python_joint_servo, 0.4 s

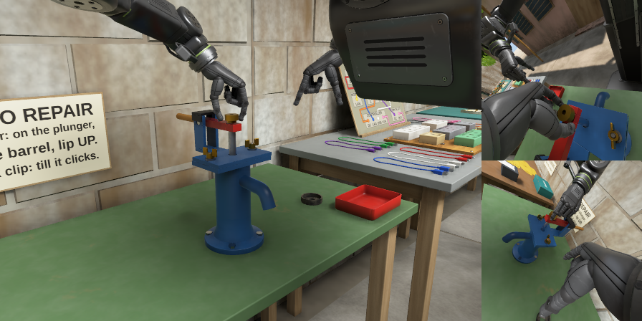R joints 96 66 -104 130 75 -46 19, 432 -155 312, 0 0 -100, 65 76 0, 60, tips 12 -10 103, 13 88 104, 5 36 62, -8 34 55, -18 33 50. L joints 93 32 -104 88 129 -65 -76, 480 53 293, 0 0 -100, 48 88 0, 19, tips 15 -18 104, 15 -61 106, 5 -38 53, -9 -36 47, -18 -36 43. Torso joints 802. Base. Camera -193 462 414, 81 -52 -27, -55 -84 -2
right.servo_j([1.675, 1.160, -1.809, 2.261, 1.317, -0.808, 0.324])
right.gripper.move(0.060)
right.move_thumb(0.012, -0.010, 0.103)
right.move_index(0.013, 0.088, 0.104)
right.move_middle(0.005, 0.036, 0.062)
right.move_ring(-0.008, 0.034, 0.055)
right.move_little(-0.018, 0.033, 0.050)
left.servo_j([1.624, 0.561, -1.807, 1.529, 2.258, -1.130, -1.323])
left.gripper.move(0.019)
left.move_thumb(0.015, -0.018, 0.104)
left.move_index(0.015, -0.061, 0.106)
left.move_middle(0.005, -0.038, 0.053)
left.move_ring(-0.009, -0.036, 0.047)
left.move_little(-0.018, -0.036, 0.043)
torso.move(0.802)
base.move(0.000, 0.000, 0.000)

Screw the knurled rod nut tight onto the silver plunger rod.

right.servo_j([1.678, 1.161, -1.808, 2.260, 1.324, -0.810, 0.319])
right.move_thumb(0.012, -0.011, 0.104)
right.move_index(0.013, 0.089, 0.104)
right.move_middle(0.006, 0.037, 0.063)
right.move_little(-0.018, 0.033, 0.049)
left.servo_j([1.930, 0.649, -2.186, 1.919, 1.802, -0.471, -0.127])
left.gripper.move(0.021)
left.move_thumb(0.015, -0.016, 0.104)
left.move_index(0.014, -0.062, 0.106)
left.move_middle(0.005, -0.037, 0.054)
left.move_ring(-0.009, -0.035, 0.048)
left.move_little(-0.018, -0.035, 0.043)
torso.move(0.801)
